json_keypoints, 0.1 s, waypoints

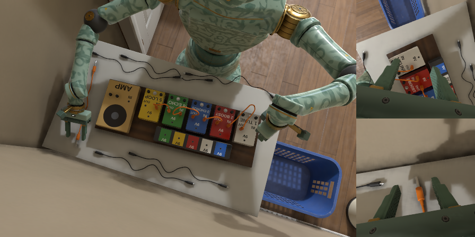R 740 -472 840, 82 7 -56, 7 -100 -1, 58. L 538 249 1073, 13 17 -98, 82 -57 1, 58. Base. Camera 729 -17 1944, -17 -5 -98, -29 96 0
{"right": {"points": [641.3, -479.5, 907.4, 737.4, -432.7, 840.2, 743.1, -510.7, 839.6]}, "left": {"points": [523.0, 228.2, 1190.4, 570.3, 226.5, 1073.5, 506.4, 270.6, 1072.8]}, "base": [0.0, 0.0, 0.000]}

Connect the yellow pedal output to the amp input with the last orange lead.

{"right": {"points": [641.1, -479.5, 906.8, 738.3, -449.5, 839.3, 741.4, -494.6, 838.9]}, "left": {"points": [522.7, 228.2, 1190.6, 570.0, 226.5, 1073.7, 506.1, 270.6, 1073.0]}, "base": [0.1, 0.3, 0.000]}
